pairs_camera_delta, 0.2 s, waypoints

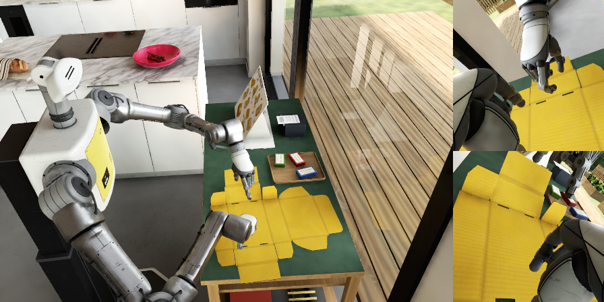R 63 321 1349, 3 74 67, 33 -64 69, 29, tips 14 18 122, 17 79 123, 6 47 80, -11 44 72. L 60 144 1426, 4 82 57, -43 -49 75, 74, tips 9 10 133, 16 -112 134, 7 -47 81, -11 -44 71. Base. Camera 1967, -5 -79 -61

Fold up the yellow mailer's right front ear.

R: position x=-7 y=+12 z=-10 rotation rx=+1.3 ry=+4.7 rz=+4.5 grip=-4 thumb thumb_x=+1 thumb_y=+4 thumb_z=+0 index index_x=+0 index_y=+0 index_z=+0 middle middle_x=+0 middle_y=+0 middle_z=+0 ring ring_x=+0 ring_y=+0 ring_z=+0 | L: position x=+5 y=+7 z=-1 rotation rx=+1.9 ry=+6.4 rz=+4.7 grip=-1 thumb thumb_x=+0 thumb_y=+0 thumb_z=+0 index index_x=+0 index_y=+0 index_z=+0 middle middle_x=+0 middle_y=+0 middle_z=+0 ring ring_x=+0 ring_y=+0 ring_z=+0 | base forward=+0 left=+0 turn_left=+0.0
